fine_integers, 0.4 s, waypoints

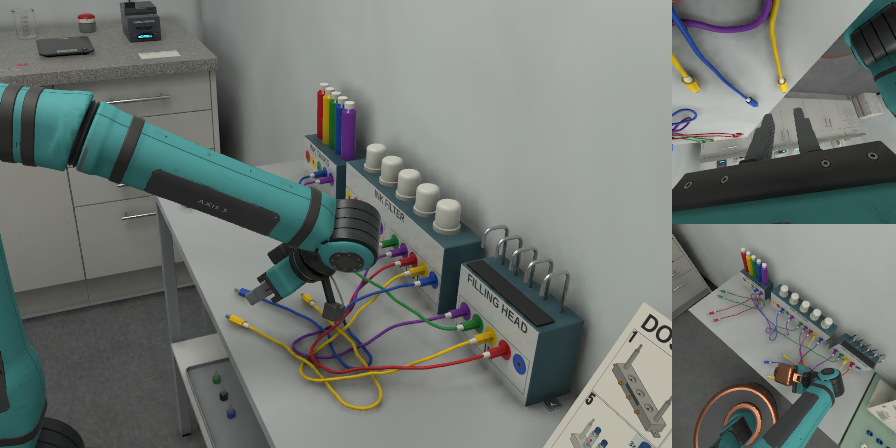R 443 35 85, -45 57 -68, -78 -62 0, 26. Camera 240 -906 710, 29 84 -46, 95 -32 2
44336,3548,8452,-23437,11322,10134,2627

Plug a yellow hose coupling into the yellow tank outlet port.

41518,6497,1572,-23299,11890,9705,2627
